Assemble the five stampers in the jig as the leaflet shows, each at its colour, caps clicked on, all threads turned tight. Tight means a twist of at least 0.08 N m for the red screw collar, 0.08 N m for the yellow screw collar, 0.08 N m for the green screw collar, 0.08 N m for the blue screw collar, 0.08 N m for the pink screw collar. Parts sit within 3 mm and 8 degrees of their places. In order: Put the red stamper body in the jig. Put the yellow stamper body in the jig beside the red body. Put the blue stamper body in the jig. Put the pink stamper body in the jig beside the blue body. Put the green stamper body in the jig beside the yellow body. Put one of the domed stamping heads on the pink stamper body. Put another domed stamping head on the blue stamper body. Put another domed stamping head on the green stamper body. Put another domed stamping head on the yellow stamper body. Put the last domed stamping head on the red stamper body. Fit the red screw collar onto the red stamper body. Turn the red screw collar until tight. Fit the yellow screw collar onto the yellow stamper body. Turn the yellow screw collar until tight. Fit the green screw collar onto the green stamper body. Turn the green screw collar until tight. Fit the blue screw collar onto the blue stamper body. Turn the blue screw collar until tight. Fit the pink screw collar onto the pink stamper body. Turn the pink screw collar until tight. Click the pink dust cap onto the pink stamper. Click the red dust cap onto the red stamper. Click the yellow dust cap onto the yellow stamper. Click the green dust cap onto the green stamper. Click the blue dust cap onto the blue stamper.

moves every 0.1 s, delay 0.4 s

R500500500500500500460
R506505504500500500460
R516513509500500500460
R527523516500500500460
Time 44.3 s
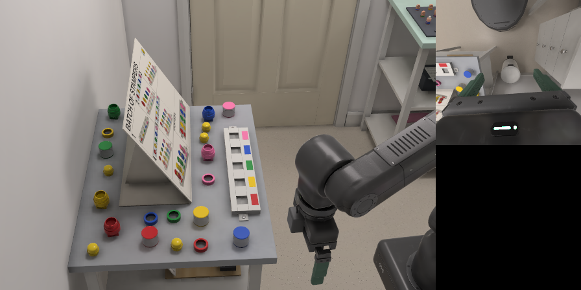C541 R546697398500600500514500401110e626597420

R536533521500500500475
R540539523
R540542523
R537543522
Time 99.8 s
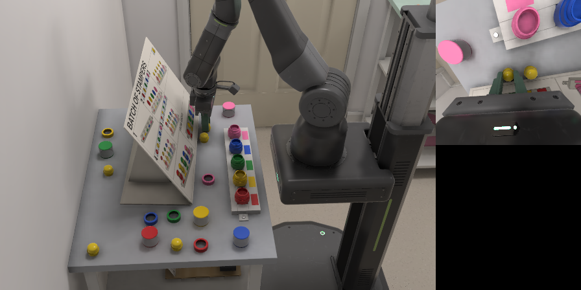C541 R494750558500600500489500401022e511603536

R540482479
R530495484
R518505490500500500500
R508507496
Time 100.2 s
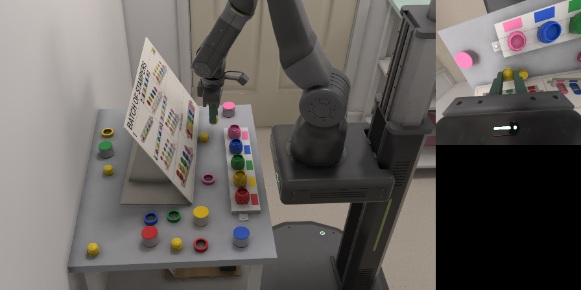C541 R502738554500600500489500401022e527593530

R503503499
hold
hold
R500503500
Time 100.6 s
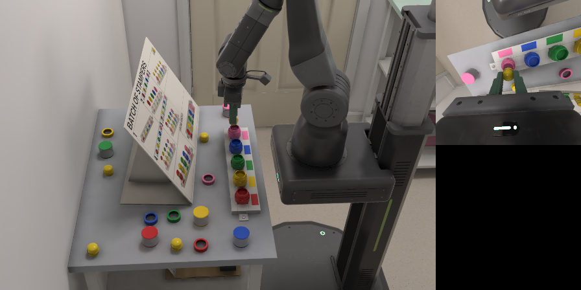C541 R515735547500600500489500401022e537589525

R500506501
R500507501
R500506500
R500506500
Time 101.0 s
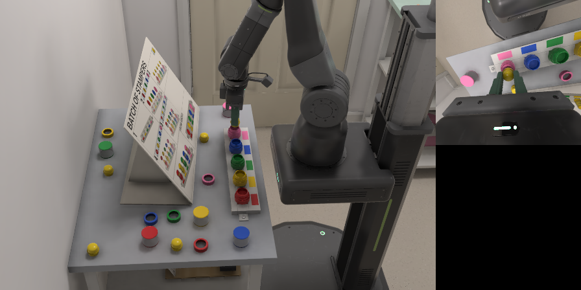C541 R515735547500600500489500401022e536589525

R500506500
R500505500
R501503499
R501501499
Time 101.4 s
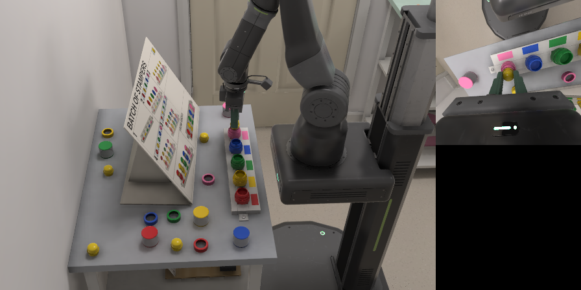C541 R515738547500600500489500401022e532591526

hold
R500500500
hold
R500500500500500500514
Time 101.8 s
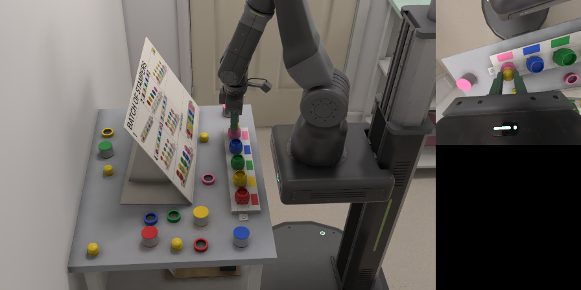C541 R515740547500600500489500401022e528592527

hold
hold
hold
R500498500
R498490499
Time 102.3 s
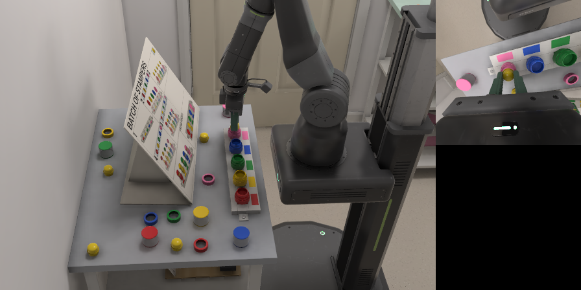C541 R515740547500600500489500401022e528592527

R494483499500499500507
R482485498500495500500
R468493497500492500500
R457504497500491500500
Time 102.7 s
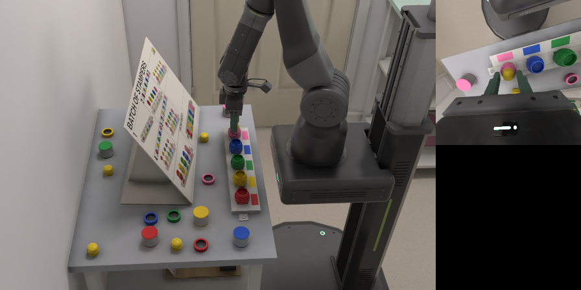C541 R515740547500600500489500401036e528592527

R455513496500491500500
R466518497500493500500
R481518498500495500500
R493511500
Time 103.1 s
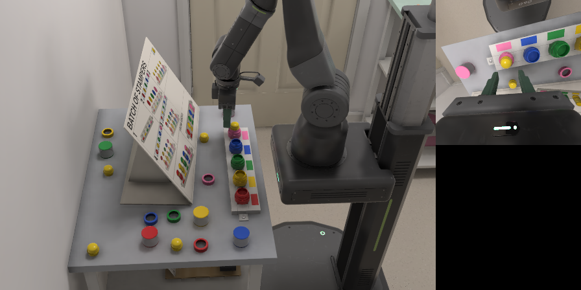C541 R507735547500600500495500400043e533590525

hold
hold
R501500499
R501501499
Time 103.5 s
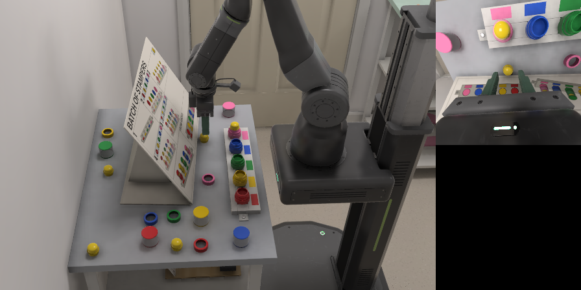C541 R493742545501600500506500400043e519597525

R501508500
R501515500
R501516500
R501512500
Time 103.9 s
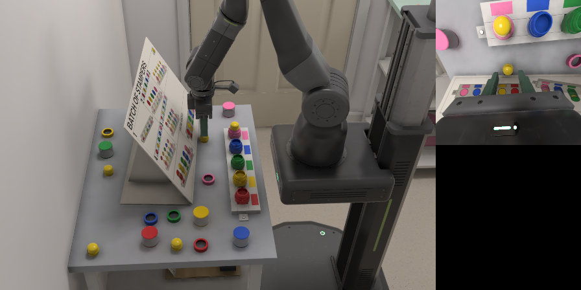C541 R492743545500600500506500400043e518597525

R501507500
R501504500
hold
hold
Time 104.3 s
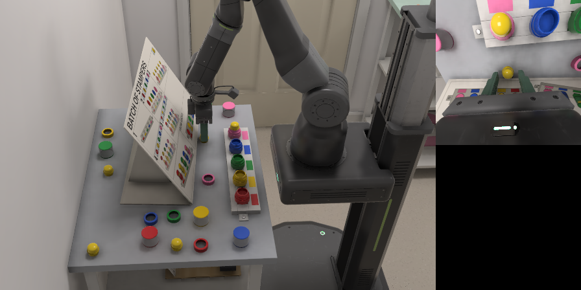C541 R492747545500600500506500400043e512601526

R500499499500500501474
hold
R501500500500500500500
R501500500
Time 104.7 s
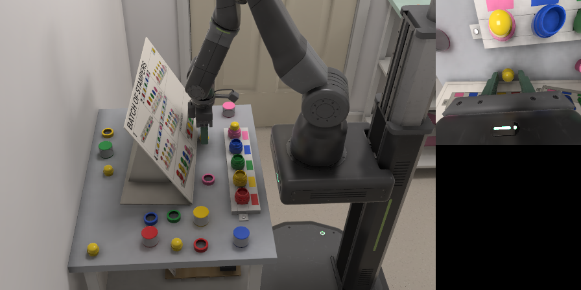C541 R493750546500600500506500400043e510603526

hold
hold
R501498500
R502489499
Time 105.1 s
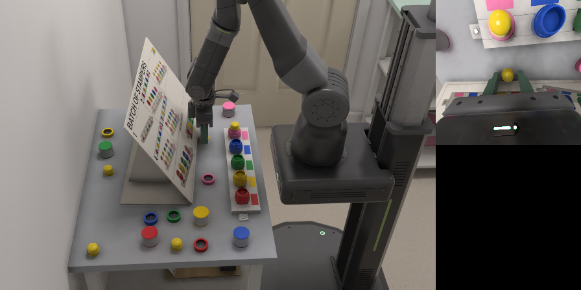C541 R493750546500600500506500400029e510603526

R505479497
R514473491
R524471485
R533473478
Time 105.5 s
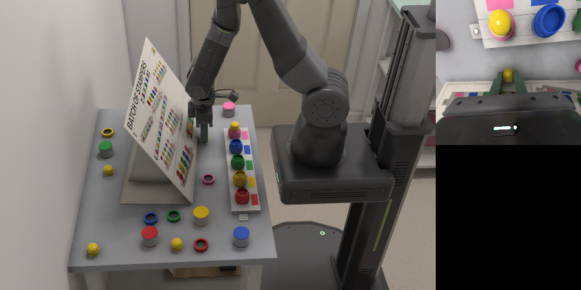C541 R493750545500600500506500400023e510602526

R538478475
R537485477
R532493481
R522502486
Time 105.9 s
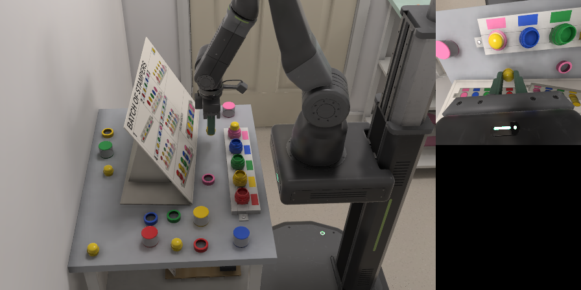C541 R500738541500600500506500400023e524594522

R513508491
R505507496
hold
R501500500
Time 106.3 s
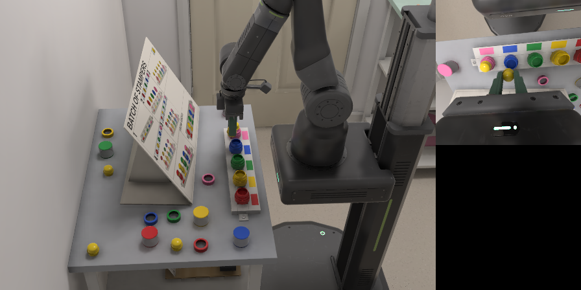C541 R514733532500600501506501400023e540587516

hold
hold
hold
R499503501
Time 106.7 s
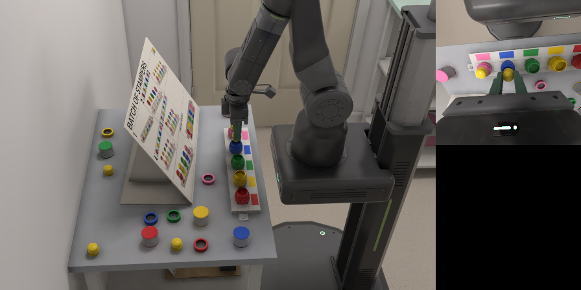C541 R516735530500600500506500400023e538588515

R499507501
R499507501
R500506500
R501506500
R501506500
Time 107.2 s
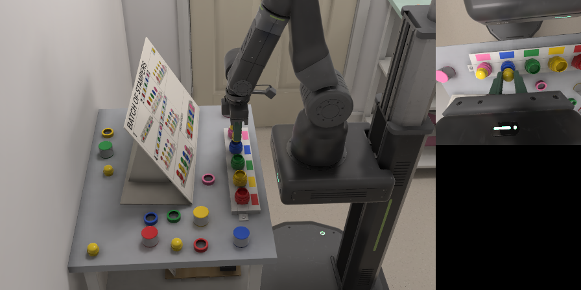C541 R516736531500600500506500400023e537588515

R501505500
R500504500
hold
hold
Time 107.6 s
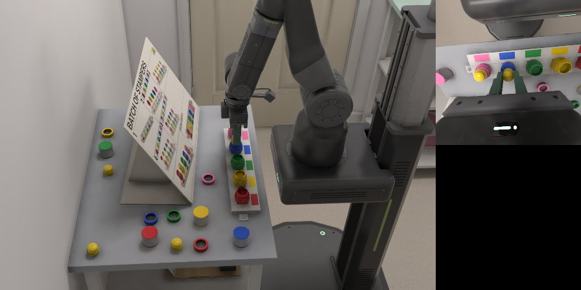C541 R516739531500600500506500400023e532590515

hold
R500500500500500500513
hold
hold
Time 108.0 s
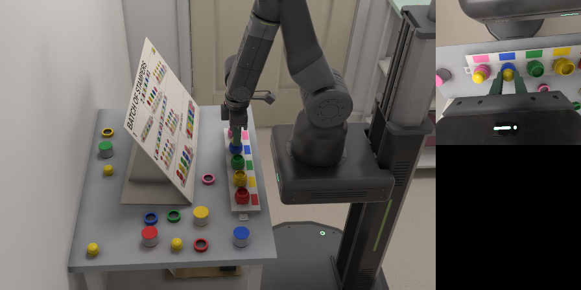C541 R516741531500600500506500400023e529592515

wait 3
R500494498500500500507
R499484495
R494479484
R487481469
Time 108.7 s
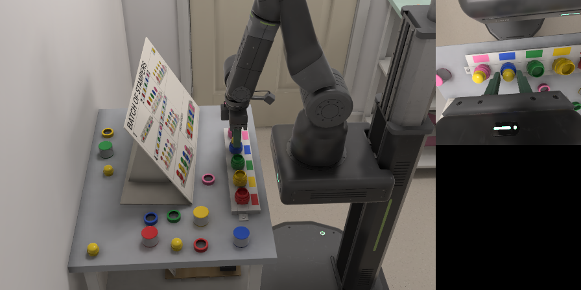C541 R516741531500600500506500400036e528592515

R480488455
R476494447
R475498443
R475501442
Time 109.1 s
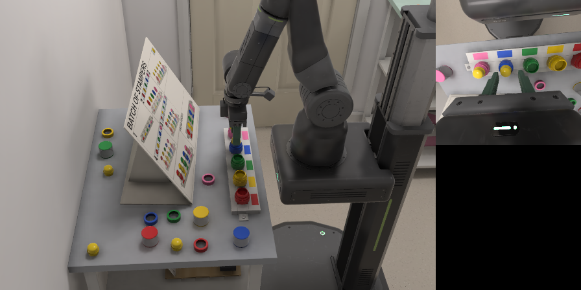C541 R515735528500600500506500400043e538588514

R475502442
R474503442
R474504442
R474505442
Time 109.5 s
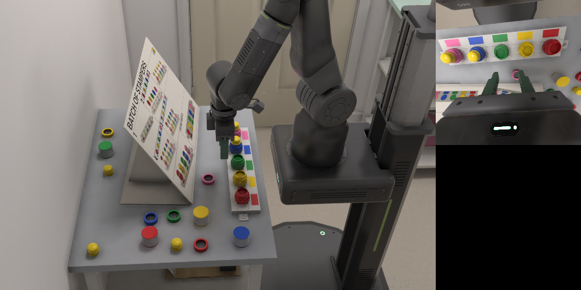C541 R505732507500600501506501400043e541588504

R475505443
R475506443
R476509446
R477512450
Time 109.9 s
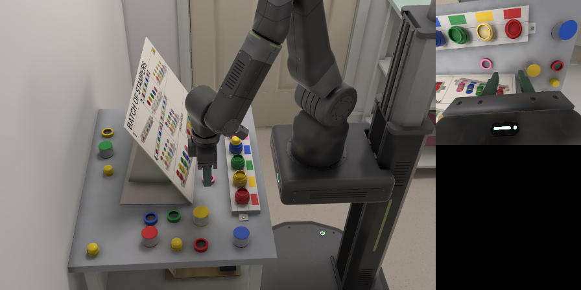C541 R495733482500600501506501400043e536592491

R482515461
R489517474
R495514487
R498506496
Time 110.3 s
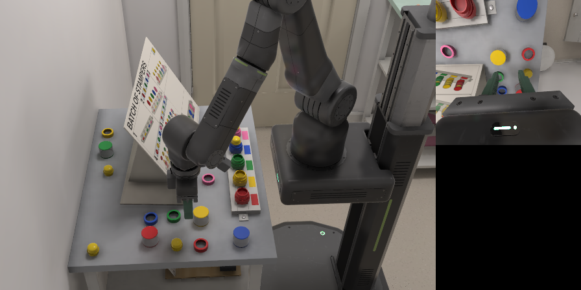C541 R484736457500600501506501400043e530599478

hold
hold
hold
hold
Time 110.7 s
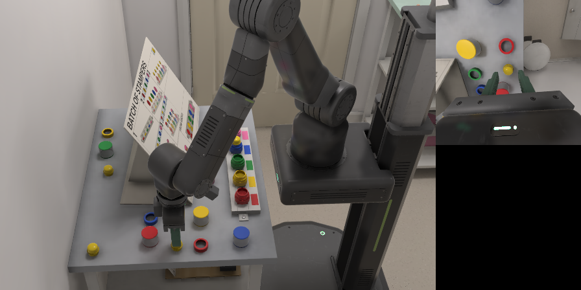C541 R479742445500600501506501400043e524607468

hold
R502499502
hold
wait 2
R500507501
